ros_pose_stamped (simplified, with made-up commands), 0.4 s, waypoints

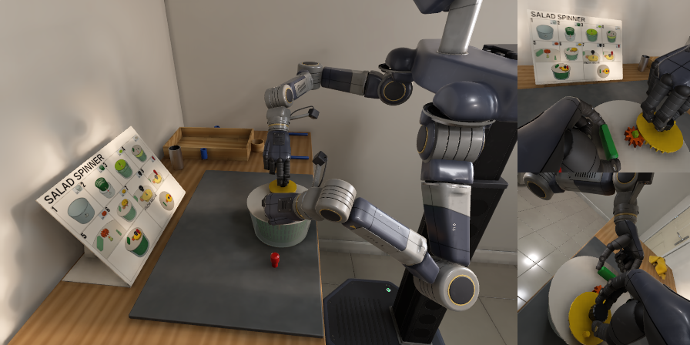R 437 79 165, 0 0 -100, -5 100 0, 22, tips 14 28 124, 24 65 125, 6 65 125, -10 40 61, -21 39 55. L 436 187 139, 1 -68 -73, -100 -1 0, 33, tips 15 -14 124, 15 -79 125, 6 -45 63, -10 -43 56, -22 -41 51. Base. Camera 408 833 637, 11 -85 -51, -99 -12 -2
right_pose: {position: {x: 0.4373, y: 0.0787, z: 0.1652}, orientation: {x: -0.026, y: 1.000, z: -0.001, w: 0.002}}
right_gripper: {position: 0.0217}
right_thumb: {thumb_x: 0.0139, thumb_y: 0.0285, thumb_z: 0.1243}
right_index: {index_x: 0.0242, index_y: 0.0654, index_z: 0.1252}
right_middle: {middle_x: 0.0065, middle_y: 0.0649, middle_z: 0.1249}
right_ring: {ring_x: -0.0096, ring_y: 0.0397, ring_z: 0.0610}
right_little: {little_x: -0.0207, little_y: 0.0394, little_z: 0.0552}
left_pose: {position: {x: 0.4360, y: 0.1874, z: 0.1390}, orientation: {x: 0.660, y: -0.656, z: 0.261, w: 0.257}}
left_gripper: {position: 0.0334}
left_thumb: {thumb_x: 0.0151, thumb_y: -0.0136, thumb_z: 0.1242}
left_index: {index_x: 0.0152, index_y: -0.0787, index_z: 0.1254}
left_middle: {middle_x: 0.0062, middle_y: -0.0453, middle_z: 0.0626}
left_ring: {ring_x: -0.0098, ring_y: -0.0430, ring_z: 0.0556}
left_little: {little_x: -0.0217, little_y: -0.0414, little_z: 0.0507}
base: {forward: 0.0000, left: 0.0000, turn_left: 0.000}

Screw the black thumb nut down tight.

right_pose: {position: {x: 0.4369, y: 0.0797, z: 0.1652}, orientation: {x: 0.272, y: 0.962, z: 0.001, w: 0.000}}
right_gripper: {position: 0.0074}
right_thumb: {thumb_x: 0.0169, thumb_y: 0.0455, thumb_z: 0.1193}
right_index: {index_x: 0.0225, index_y: 0.0563, index_z: 0.1232}
right_middle: {middle_x: 0.0055, middle_y: 0.0579, middle_z: 0.1219}
right_ring: {ring_x: -0.0096, ring_y: 0.0406, ring_z: 0.0572}
right_little: {little_x: -0.0210, little_y: 0.0404, little_z: 0.0525}
left_pose: {position: {x: 0.4361, y: 0.1878, z: 0.1386}, orientation: {x: 0.658, y: -0.657, z: 0.258, w: 0.261}}
left_gripper: {position: 0.0180}
left_thumb: {thumb_x: 0.0163, thumb_y: -0.0346, thumb_z: 0.1203}
left_index: {index_x: 0.0171, index_y: -0.0584, index_z: 0.1219}
left_middle: {middle_x: 0.0062, middle_y: -0.0445, middle_z: 0.0631}
left_ring: {ring_x: -0.0100, ring_y: -0.0428, ring_z: 0.0556}
left_little: {little_x: -0.0210, little_y: -0.0406, little_z: 0.0515}
base: {forward: 0.0001, left: -0.0008, turn_left: -0.001}
